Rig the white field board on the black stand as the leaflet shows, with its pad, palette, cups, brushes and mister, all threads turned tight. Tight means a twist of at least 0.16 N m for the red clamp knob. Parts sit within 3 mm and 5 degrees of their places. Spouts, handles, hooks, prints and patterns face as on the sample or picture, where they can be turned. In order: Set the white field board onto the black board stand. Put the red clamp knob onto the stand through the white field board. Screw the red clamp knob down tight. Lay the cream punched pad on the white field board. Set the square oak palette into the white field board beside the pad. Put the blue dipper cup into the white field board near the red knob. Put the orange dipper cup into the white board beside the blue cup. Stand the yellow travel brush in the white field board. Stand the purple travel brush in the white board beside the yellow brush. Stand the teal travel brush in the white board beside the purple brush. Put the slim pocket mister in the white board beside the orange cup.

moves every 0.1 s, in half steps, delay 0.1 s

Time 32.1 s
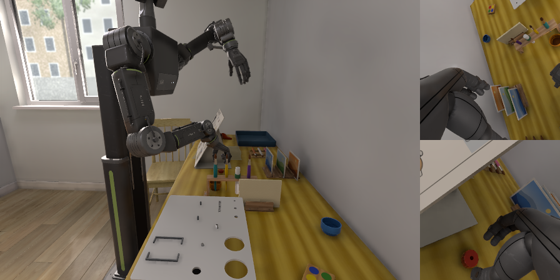C514 R511586483500600500590500544040t513513604i520565605m505566605r492534555l482533550e446541410 L526489487515588545459464584081t513510603i518411604m503410605r489410602l476412586e507426560

R497536501
R497546501t500503500i500498500m500497500
R497546501t500505500i500495500m500495500e502500504
R497536501e503500502
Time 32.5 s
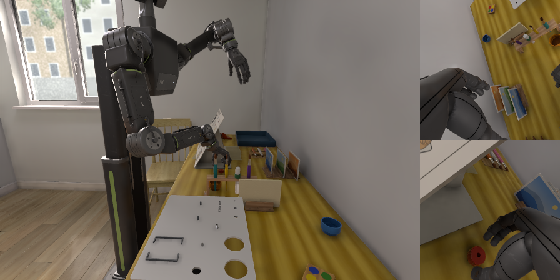C514 R510592483500600500590500544037t513515604i520564605m505564605r492534555l482533550e445541411 L526489487515588545459464584081t513510603i518411604m503410605r489410602l476412586e507426560

R498522499t500504500i500495500m500495500
Ri500495500m500495500
Rt499503500i500495500m500495500
Rt499503500i500495500m500495500
